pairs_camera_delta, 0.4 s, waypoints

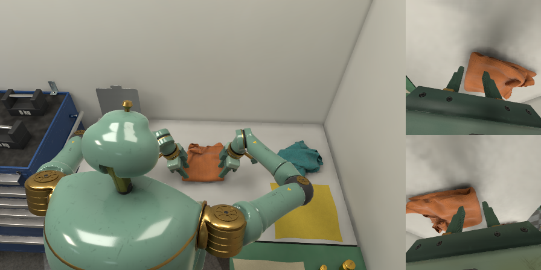R 77 147 1301, -37 63 68, 0 73 -68, 41. L -71 150 1308, 39 63 68, 1 -74 68, 43. Base. Camera 1131, -1 -68 -74

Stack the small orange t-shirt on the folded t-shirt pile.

R: position x=-1 y=+28 z=+31 rotation rx=+0.0 ry=+0.0 rz=-0.1 | L: position x=+0 y=+30 z=+27 rotation rx=-0.2 ry=+0.0 rz=+0.0 | base forward=+0 left=+0 turn_left=+0.0
